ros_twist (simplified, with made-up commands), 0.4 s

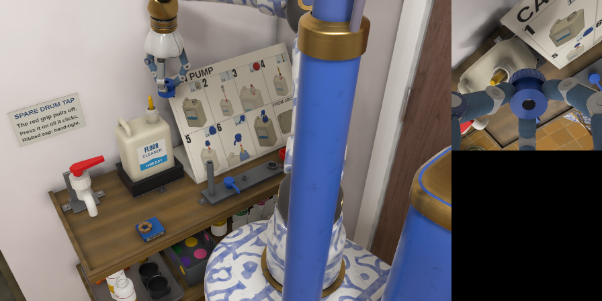R 569 -41 293, 16 0 -99, -95 -25 -16, 29, tips 0 -21 146, 22 12 147, -18 11 146. Base. Camera -275 437 781, 64 -50 -59, -63 -77 -3

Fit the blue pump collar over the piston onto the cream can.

twist: {linear: {x: 0.077, y: 0.072, z: 0.005}, angular: {x: 0.01, y: 0.36, z: 0.11}}
gripper: {position: 0.014}
thumb: {thumb_x: 0.000, thumb_y: 0.000, thumb_z: 0.000}
index: {index_x: 0.000, index_y: 0.000, index_z: 0.000}
middle: {middle_x: 0.000, middle_y: 0.000, middle_z: 0.000}
cmd_vel: {linear: {x: 0.000, y: 0.000}, angular: {z: 0.000}}
